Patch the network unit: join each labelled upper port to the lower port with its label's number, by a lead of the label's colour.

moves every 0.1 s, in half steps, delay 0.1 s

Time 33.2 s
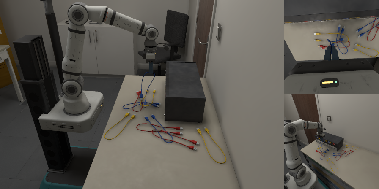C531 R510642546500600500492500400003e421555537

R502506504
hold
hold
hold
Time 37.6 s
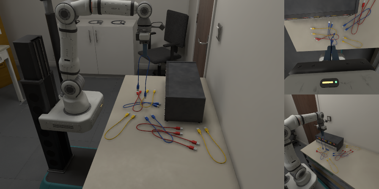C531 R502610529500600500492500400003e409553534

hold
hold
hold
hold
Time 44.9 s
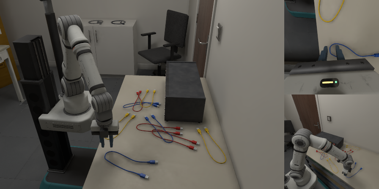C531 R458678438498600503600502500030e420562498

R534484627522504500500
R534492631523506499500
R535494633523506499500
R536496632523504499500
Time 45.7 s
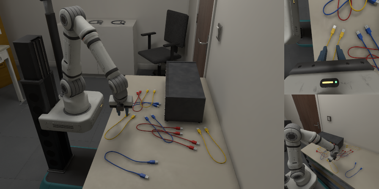C531 R472674493502594534600501493030e419556517

R536498630523504497500
R533500625520504496500
R530502613518504497500
R524512581514504498500
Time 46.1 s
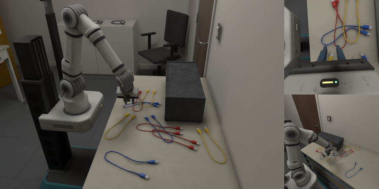C531 R480674520504588547600501491030e420556523

R516520548510502498500
R508516523
hold
hold
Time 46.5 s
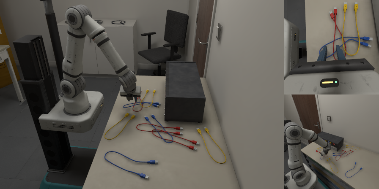C531 R482677529505585552599500490030e424557524

hold
hold
R507514510500510500486
R512528519500518500500
R511534517500516500500
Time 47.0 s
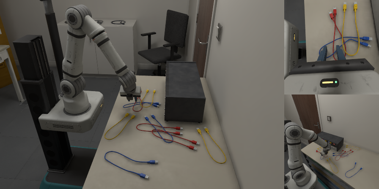C531 R483678530507585552599500487030e424557524

R506534508500510500500
R502530504500506500500
R501522502
R500512500
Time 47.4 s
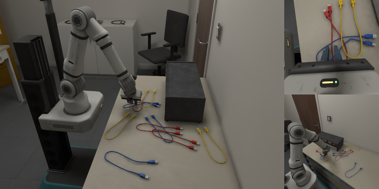C531 R485686533511585551598500478016e429558522

hold
hold
R500500500500500500484
hold
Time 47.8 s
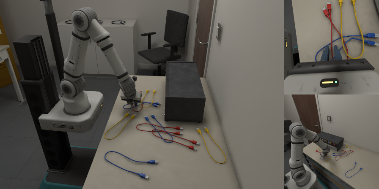C531 R485687533511585551598500478016e431559522

hold
hold
hold
hold
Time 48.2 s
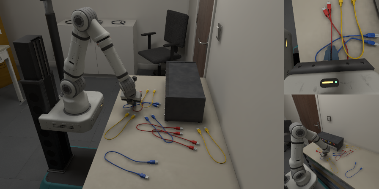C531 R485687533511585551598500478003e431559522

hold
R492496527500496500500
R485492552500492500500
R484490565500490500500
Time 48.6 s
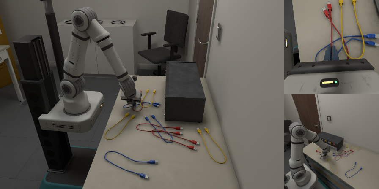C531 R484687535511585551598500479003e430559523

R487488566498490501500
R489484567494490500500
R494478568489490500500
R498462566479488502500
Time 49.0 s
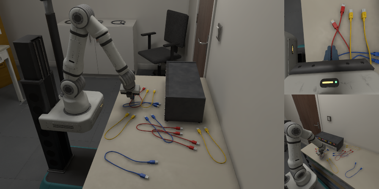C531 R481684549507587549599500486003e426556530

R500446567471486504500
R503430568462484503500
R506422565455482502500
R509416561452480501500
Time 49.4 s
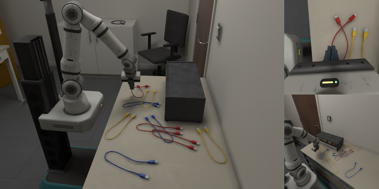C531 R481673563501595530600500497003e414554537

R510416561449478498500
R515418561448476494500
R518420562447474492500
R521424561449472491500
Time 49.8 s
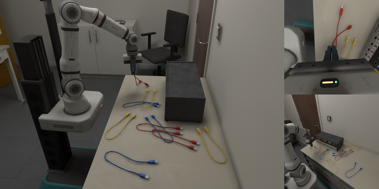C531 R484655577502600493599499513003e410553542

R525428559450470489500
R532434556453466485500
R540440553455462482500
R551448548459460480500
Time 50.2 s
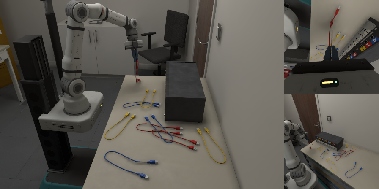C531 R490639590516590459594499535003e416556553

R559454542463458479500
R569462536466454477500
R573468530471450478500
R577478522477448477500
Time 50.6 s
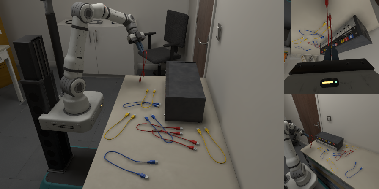C531 R502628599544571446578499563003e420559562

R577488513482450477500
R565496505488456481500
R548502499492466486500
R524502496495482493500
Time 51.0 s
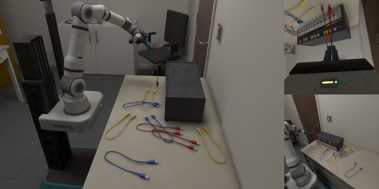C531 R517625603572555457551500586003e420559562

hold
R502502499
hold
hold
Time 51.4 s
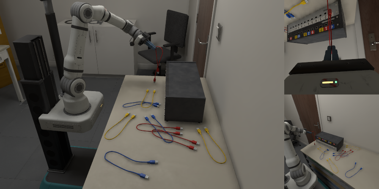C531 R521625603576552462544500590003e420558560

hold
R499500498
hold
hold
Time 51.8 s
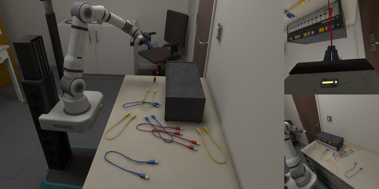C531 R521625603576552462544500590003e420558560

hold
hold
hold
hold
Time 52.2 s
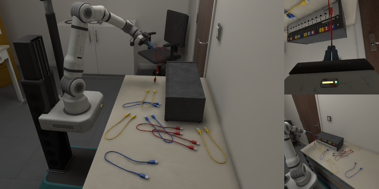C531 R521625603576552462544500590003e420558560

hold
hold
R475496513487496505500
R448494526472494512500
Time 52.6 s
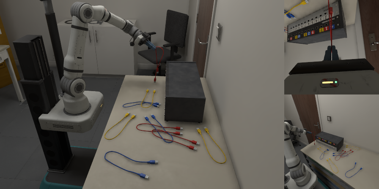C531 R521625603576552462544500590003e420558560

R431508531461492515500
R430528525456490514500
R433550515455490512500
R436564508458490509500
